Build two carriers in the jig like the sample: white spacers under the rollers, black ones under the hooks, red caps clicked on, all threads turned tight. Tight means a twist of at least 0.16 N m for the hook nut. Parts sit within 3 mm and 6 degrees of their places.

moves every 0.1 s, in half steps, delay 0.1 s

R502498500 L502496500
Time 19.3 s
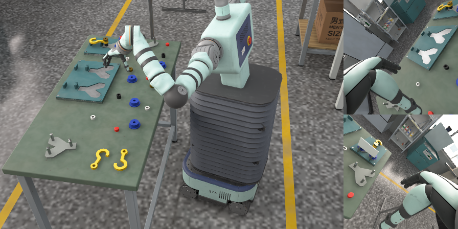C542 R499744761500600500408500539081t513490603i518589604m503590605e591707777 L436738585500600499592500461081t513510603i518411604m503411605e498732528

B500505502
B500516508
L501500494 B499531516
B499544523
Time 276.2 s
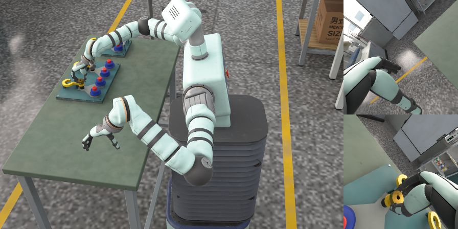C542 R378793637501600500401501515021t511522605i518557606m503555605e459742680 L437738470500600499600500496081t513510603i518411604m503411605e516732438

R498496500502596500500t501504499i500497499m500499500
R500496500502566500500t500500499i500501500m500501500e467492445
R500496500502516498500t501500500i500502500m500502500
R502496500500466498500t501499500i500503500m500502500
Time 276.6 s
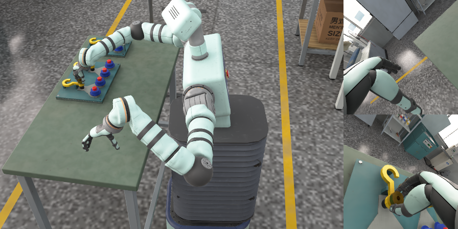C542 R377793637499600500434500575023t510520605i518557605m503555605e451741668 L437738469500600500600500496081t513510603i518411604m503411605e515732438

R504498503500426500500t501499500i500503500m500502500
R504498503500398500500t501496500i500505500m500504500
R504496503500388500500t501497500i500503500m500505500
R504496503500384500500m500503500
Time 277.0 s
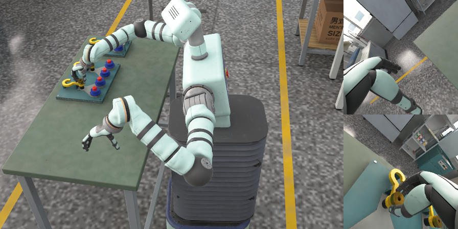C542 R377793637500600500406500535029t511518605i518561605m503559605e457742677 L437738469500600500600500496081t513510603i518411604m503411605e516732438

R504498503498386500500t501500500
R501498504498388500500t501503500i499498500m501498500
R499496504498388500500t501506500i499495500m501495500
R500496502498388500500
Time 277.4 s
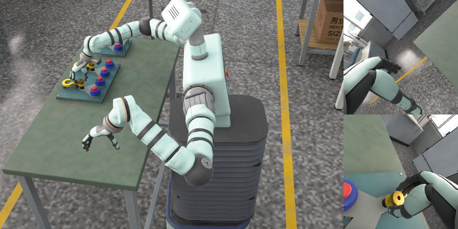C542 R378793637501600501413501451032t512517605i518562605m503561605e462745683 L437738469500600500600500496081t513510603i518411604m503411605e516732438

R502496500498404502500t500505500i500495500m500495500
R504496499498428502500t501500500i500499500m500495500
R504496499500458502500t500503499i500497499m500500499
Rt500508498i500495499m500500499
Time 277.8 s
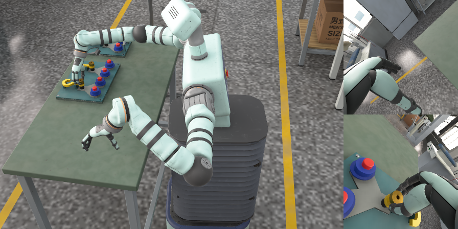C542 R377793637500600499465500406024t513520605i517559606m504556606e455749672 L436738469500600499600499496081t513510603i518411604m503411605e516732438

R504496503502518500500t500513497i500492498m500499499
R504496503500546500500t500514496m500497499
R504498501500576500500t501513497i500492498
R502498500500600500500i499491498m500497499
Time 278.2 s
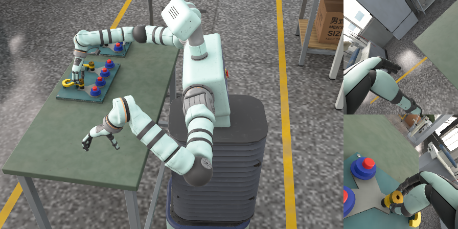C542 R377793638500600500456500410022t512522604i518558605m504556605e457749675 L437738469500600500600500496081t513510603i518411604m503411605e516732438

R502496498500610500500t504512497
R502496498498610500500
R503498496498610500500
R500498498500614500500e470482468
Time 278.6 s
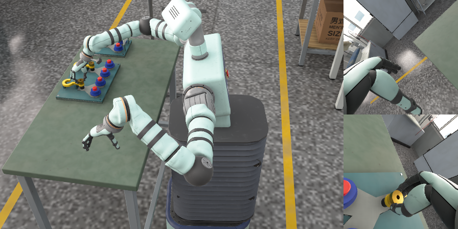C542 R378793638501600501405501468021t511523604i518557605m503555604e462743683 L437738470500600499600500496081t513510603i518411604m503411605e516732438

R498496498502616502500
R498496498502616502500t505511497i500493498
R498496500502600500500t502505499i500497499m500499500
R498496500502576498500t500501500i500501500m500501500
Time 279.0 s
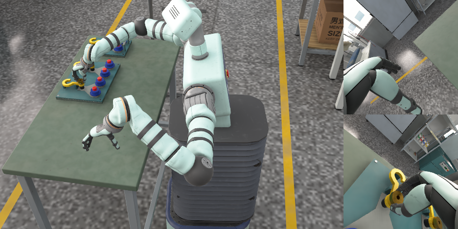C542 R378793637500600499414500552021t510522604i517557605m503555604e455740674 L437738470500600499600500496081t513510603i518411604m503411605e516732438

R500496500502546500500t500499500i500502500
Rt501499500i500503500m500502500
Rt501499500i500503500m500502500
R504496503500500498500t501498500i500504500m500504500
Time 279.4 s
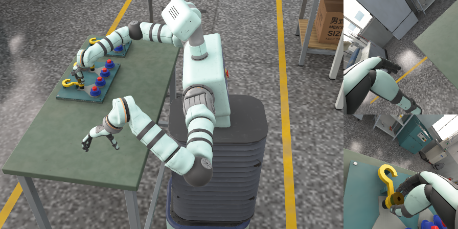C542 R377793637499600500439499579026t509519604i518559605m503557605e450740666 L436738469500600500600499496081t513510603i518411604m503411605e516732438

Rt501498500i500502500m500503500
hold
R502498502500482500500t501499500m500501500
R502498502500458500500t502499500
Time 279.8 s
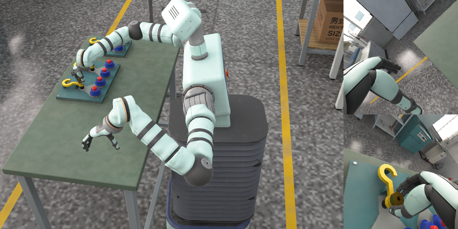C542 R377793637500600500439500579031t510517604i518562605m503560605e450740666 L437738469500600500600500496081t513510603i518411604m503411605e516732438

R504498503500430500500m500501500e529500550
R504498503498402500500
R504496503498388500500t501500500
R504496503500384500500m500501501
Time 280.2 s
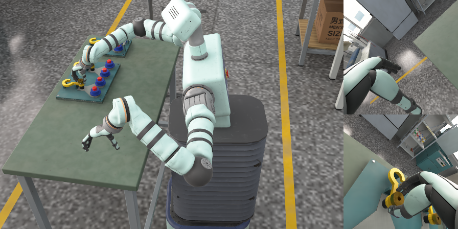C542 R377793637501600500408501539032t512517604i518562605m503561605e456740676 L437738469500600500600500496081t513510603i518411604m503411605e516732438

R504498503498386500500
R502496502498388500500
R500496502498388502500t500505500i500495500m500495500
R500498502498388502500m500494500
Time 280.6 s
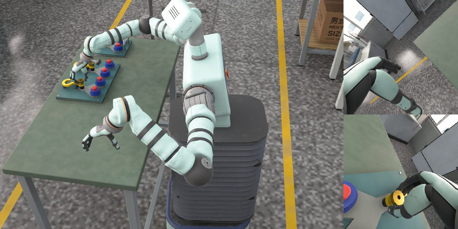C542 R378793637501600502411502455033t512517604i518562605m503562606e462743683 L437738469500600500600500496081t513510603i518411604m503411605e516732438

R502496502498400502500t500505500i500495500m500494500
R504496501498422500500t500504500i500501500m500494500
R504496499500452500500t500499500m500494500
Rt500504499i500496499m500499499
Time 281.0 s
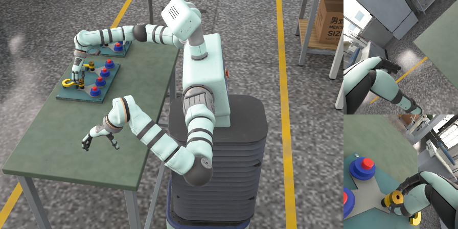C542 R377793638500600500464500407024t513521605i518559606m503556606e455748673 L436738469500600499600500496081t513510603i518411604m503411605e516732438

R504498501500512500500t500509498i500492498m501499498
R504498503500538500500t500510498i500493499
R504496503500568500500t501510498m501498499
R502496500502598500500t502510498i499494499m500497499
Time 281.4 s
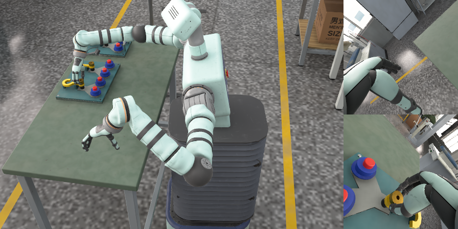C542 R377793637500600500459500409023t512521604i518558605m504555605e456748674 L437738469500600500600500496081t513510603i518411604m503411605e516732438

R504498499500610500500t503511497i499493498m500496499
R504498499498610502500i499492498
R503498496500612502500m500497499
R501498496500614502500t504511497
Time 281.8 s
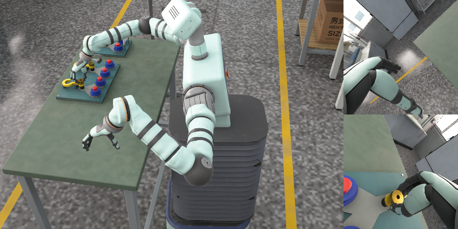C542 R378793638501600501407501464021t511523604i518558605m504555605e462742683 L437738470500600499600500496081t513510603i518411604m503411605e516732438

R498496498500616502500e460488452
R498496498500616502500
R498496498502602502500t502506499i500497499m500499500
R498496498504578501500t500501500i500501500m500501500
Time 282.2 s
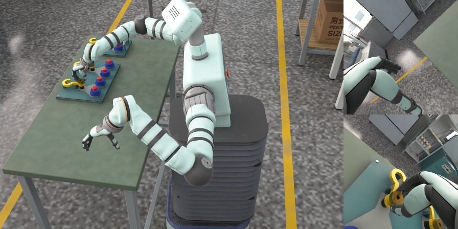C542 R378793638501600499413501549021t511522604i517557605m503554605e455739675 L437738470500600499600500496081t513510603i518411604m503411605e515732438

R500496500t500499500
R502496500500486500500t501499500i500502500m500502500
R502496502500440500500t501499500i500503500m500502500
R504498503500408500500t501498500i500503500m500502500e538502560
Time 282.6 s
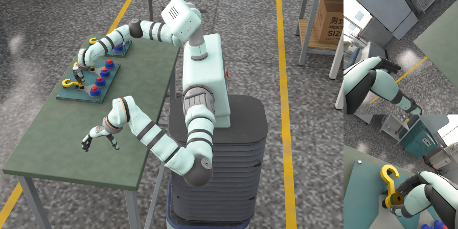C542 R377793637500600500429500571025t510519604i518558605m503556605e451738669 L436738469501600500600499496081t513510603i518411604m503411605e515732438

R504498501500390500500t501497500m500502500
R504496501498384500500t500498500
R504496503498386500500t501499500m500503500
R501496504498388502500i500501500
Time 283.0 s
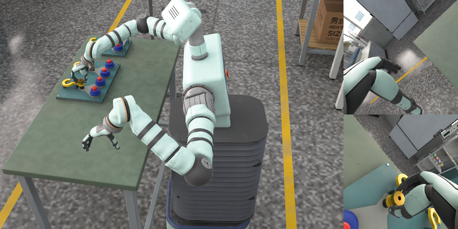C542 R378793637501600501400501500030t511517604i518561605m503559605e460739681 L437738469500600500600500496081t513510603i518411604m503411605e516732438

R499496504498390502500t502505500i500496500m500495500
R500496502498388502500m500495500
R502496500498396502500t501505500i500495500m500495500
R502496500498416502500t501504500i500501500m500495500
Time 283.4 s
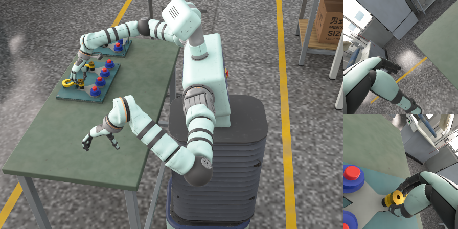C542 R378793638501600501434501425025t512520604i518559605m503557605e460745680 L437738470500600500600500496081t513510603i518411604m503411605e516732438

R504496499500446500500t500502500i500498500m500499500
R504496499500476500500t500507498i500494498m500499499
R504496501500504500500t500511497i500491498m501498499
R504496501500534500500t500512497m501497499
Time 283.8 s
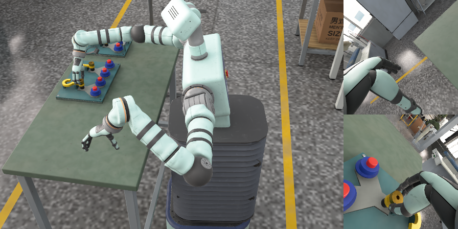C542 R377793637500600500471500404023t513521605i518559605m503555605e454747671 L436738469500600500600499496081t513510603i518411604m503411605e516732438

R504496503502564500500t501512497i500492498m500496499
R502498502502592500500t502512497
R502496500500608500500i499492498
R502496498498608502500
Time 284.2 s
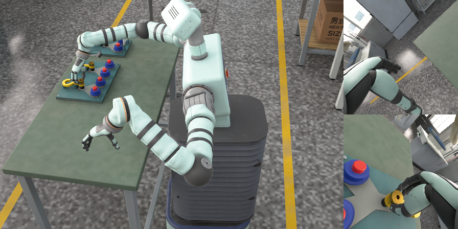C542 R377793638501600501432501426021t511522604i518557605m503554605e460745680 L437738470500600500600500496081t513510603i518411604m503411605e516732438

R503498496500606502500
R503496496500610502500e477474477
R500496498500614502500t505512497
R498496498500616502500
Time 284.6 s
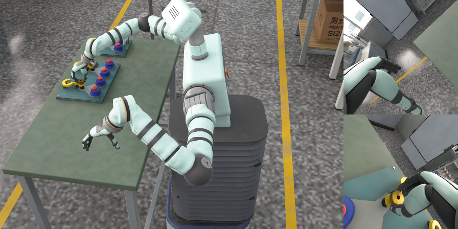C542 R378793638501600500400501500021t510522604i518557605m503554605e460738682 L437738470500600499600500496081t513510603i518411604m503411605e516732438

R498496500502610500500t504508498i500495499m500498499
R498496500502586500500t501502500i500499500m500499500
R500496498502552500500t499500500i500501500m500501500
R500496500502502500500t500499500i500502500m500502500
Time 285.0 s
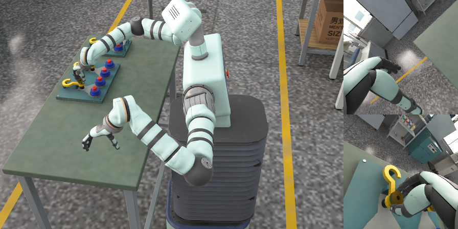C542 R377793638500600499429501570022t510521604i518557605m503554605e451737669 L437738469500600499600500496081t513510603i518411604m503411605e515732438

R502496500502454500500t501499500i500503500m500502500
R504498503500416500500t501498500i500503500m500502500e533502555
R504498503500394500500t500497500i500503500m500503500
R504496503500386500500i500501500
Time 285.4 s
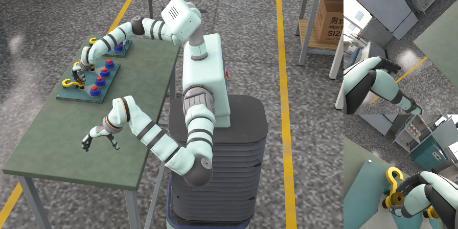C542 R377794637501600500413500549027t510519604i518560605m502557605e454737674 L437738469500600500600500496081t513510603i518411604m503411605e516732438

R504496503498386500500t500499500
R502496502498390500500t502500500m501503500
R500496502498392502500t503504500i500498500m501497500
R499496504498390502500t503506500i500496500m501495500
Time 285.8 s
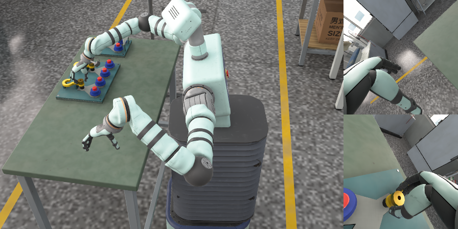C542 R378793637501600501406502466031t510517604i518561605m503560605e461739683 L437738469500600500600500496081t513510603i518411604m503411605e516732438

R502496502498390500500i500496500
R502496500498408502500t501504500i500496500m500495500
R504498499498434502500t500499500i500499500m500499500
R504498499500464500500t500505499i500497499m500499499
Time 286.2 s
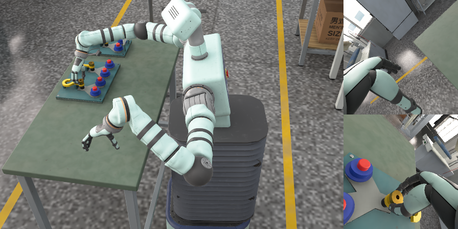C542 R377793638500600500457500410024t513521605i518559605m504555606e456746675 L436738470500600499600500496081t513510603i518411604m503411605e516732438

R504496501502492500500t500510497i500494498m500498498
R504496503502524500500t500514496i500493498m500497498
R504496503500552500500t500512497m500497499
R504496501500580500500i499493498
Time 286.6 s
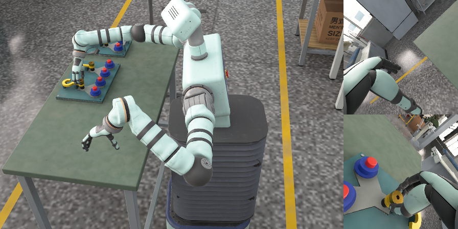C542 R377793638500600500464500407022t512522604i518558605m503555605e455746673 L436738469500600500600500496081t513510603i518411604m503411605e516732438

R502498500500602500500t503511498e532460549
R502496498500608502500
R505496497500606502500
R503498496498608500500
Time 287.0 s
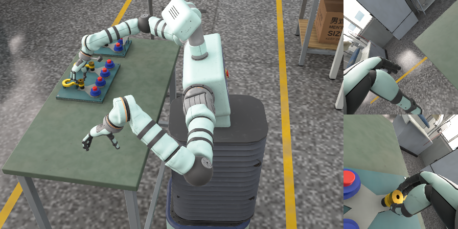C542 R378793638501600501412501452021t511522604i518557605m503554605e462739683 L437738470500600499600500496081t513510603i518411604m503411605e516732438

R501498496500614500500
R498496498502616502500
R498496498502614502500t504510498i500494499
R498496498502596500500t502504499i500498500m500499500
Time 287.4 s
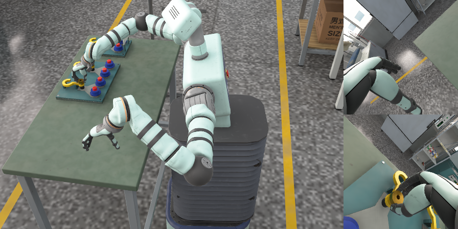C542 R378794638501600500406501535021t510522604i518557605m503554605e456735677 L437738470500600499600500496081t513510603i518411604m503411605e515732438

R498496500502572500500t501500500i500501500m500501500
R500496500502542500500t501499500i500502500
Rt501499500i500503500m500502500
R502496502t501499500i500503500m500502500
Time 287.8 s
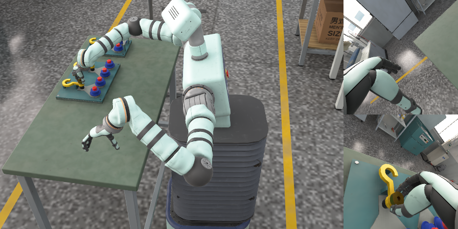C542 R377793637500600500438500578024t509520604i518558605m503556605e450735666 L437738469500600500600499496081t513510603i518411604m503411605e515732438

Rt501498500i500503500m500503500
Ri500501500
Ri500499500
R502498500500482500500
R502498500500454500500
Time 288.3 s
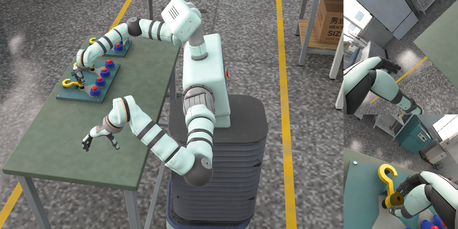C542 R377793637500600500439500579030t510518604i518561605m503559605e449735666 L437738469500600500600500496081t513510603i518411604m503411605e516732438

R504498503498424500500t501499500m500502500
R506496503498400500500t502499500i500501500e542504564
R505496505500388500500m500502500
R504498503500386500500
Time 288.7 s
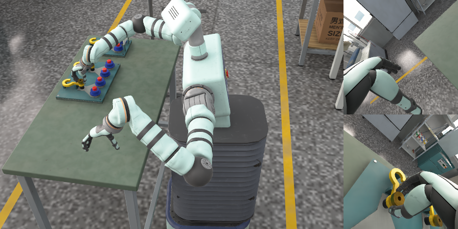C542 R377793637501600500407501537031t511517604i518560605m503561605e456735676 L437738469500600500600500496081t513510603i518411604m503411605e516732438

R502498502498388500500t501500500i500501500
R500496502498392502500t501501500
R499496504498392502500t501505500i500497500m500495500
R501496504498390500500
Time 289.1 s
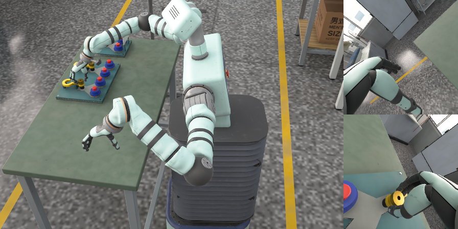C542 R378793637501600501411501454032t512517604i518561605m503561605e461738683 L437738469500600500600500496081t513510603i518411604m503411605e516732438

R502496500498400500500t500505500i500496500m500495500
R502498498498422502500t500504500i500501500m500495500
R504496499498452502500t500499500m500495500
Rt500504499i500498500m501500500
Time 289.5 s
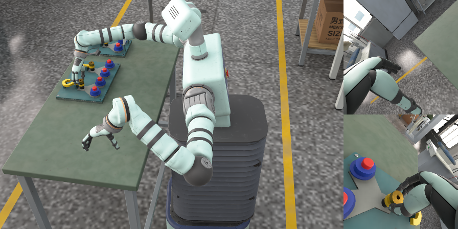C542 R377793638500600500464500407024t513521605i518559605m503556605e455746673 L436738470500600499600500496081t513510603i518411604m503411605e516732438

R504498501502512500500t500509498i500495500m501499499
R504498503502538500500t500508498m501500499
R504496503500568500500t500506498i500498499
R502496500500596500500t501506499i499497499m500498499e533464553
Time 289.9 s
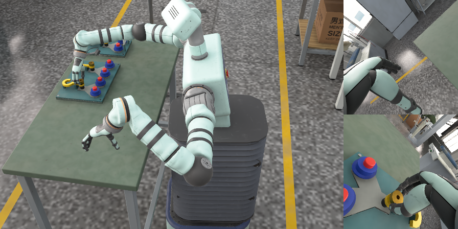C542 R378794638500600500459500409023t512522604i518559605m504556605e456746675 L437738469500600500600500496081t513510603i518411604m503411605e516732438

R502498498500608500500t502507499i499496499
R505496497500604502500t503508498i499495499m500498499
R503496496498602502500t503510498i500494499m500498499
R501498496498608500500t504511497m500497499
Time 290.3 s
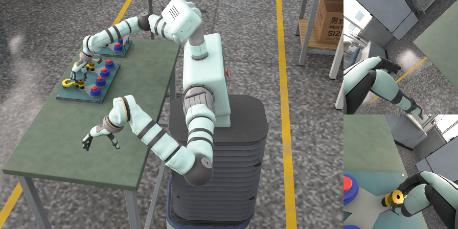C542 R378794638501600501407501463022t511522604i517558605m504555605e461736683 L437738470500600499600500496081t513510603i518411604m503411605e516732438

R498498498500614500500
R498496498502616502500
R498496498502608500500t503507499i500497499m500499500
R498496498502586500500t500501500i500499500m500500499
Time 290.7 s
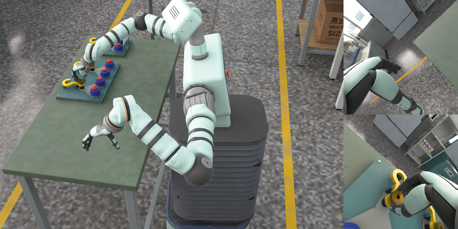C542 R378794638500600499410501544021t511522604i518558605m503555604e455733675 L437738470500600499600500496081t513510603i518411604m503411605e515732438

R498496500502548500500t500499500i500501500m500501500
R500496500502496500500t501499500i500502500m500502500
R502496502502450498500t502499500i500503500m500502500e518500533
R504498503500414498500t501499500i500504500m500503500
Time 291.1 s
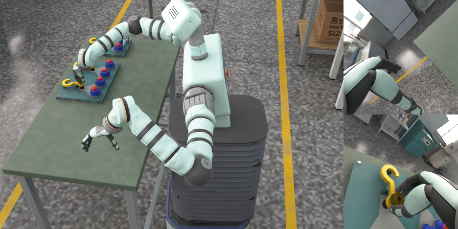C542 R377794637500600500431500572026t509519604i518558605m503557605e451733668 L436738469501600500600499496081t513510603i518411604m503411605e516732438

R506498503500392500500t501499500i500502500
R504496503500384500500
R504496503500386500500t501499500m500502500
R502496502498392502500t501499500
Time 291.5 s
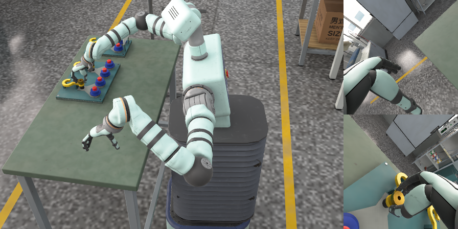C542 R378794637501600501400501505029t511518604i518561605m503559605e459735681 L437738470500600500600500496081t513510603i518411604m503411605e515732438

R499496504498396502500t501503500i500498500m500498500
R499496504498394500500t501505500i500496500m500496500
R500496502498392500500
R502496500498408502500t501502500i500496500m500496500
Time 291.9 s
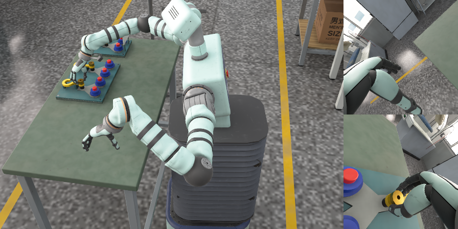C542 R378794638501600501428501431026t512520604i518560605m503559605e460741682 L437738469500600500600500496081t513510603i518411604m503411605e515732438

R504498499498434502500t500498500i500501500m500496500
R504498499500464500500t500501500i500499500m500501500
R504496501502492500500t500506499i500497499m500501500
R504496501502524500500t501511498i500494499m501500500
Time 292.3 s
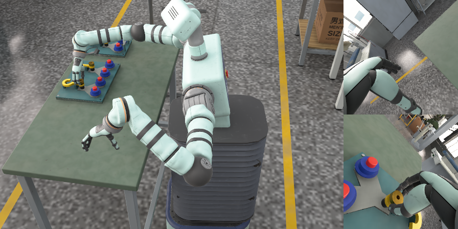C542 R377794637500600500471500404025t513520605i518559605m503556605e454746672 L436738469500600500600500496081t513510603i518411604m503411605e515732438

R504496503500550500500t500507499i500497500e525486540
R502496502500580500500i499497500
R502498500500604500500t502507498i499496499m500498499
R505498497500606502500t503508498i499494498
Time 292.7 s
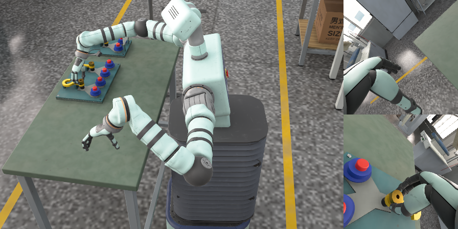C542 R377794638501600501438501421022t511522604i518559606m504556605e459742680 L437738470500600499600500496081t513510603i518411604m503411605e516732438

R503496496498602502500t503509497i500493498
R501496496498604500500t504511497m500498499
R501496496500608500500t504512497i500493498
R498496498502610502500m500498500
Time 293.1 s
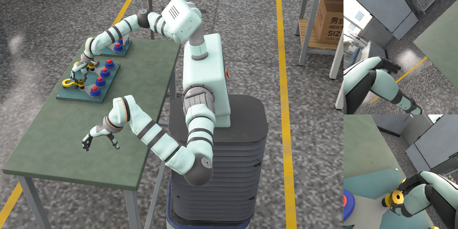C542 R378794638501600500401501489021t510522604i518558605m504555604e460733682 L437738470500600499600500496081t513510603i518411604m503411605e516732438

R498496498502614502500t505511498
R498496498502602500500t502505499i500497500m500499500
R498496498504576501500t501500500i500501500m500500499e463494432
R500496500504532501500t501500500m500501500
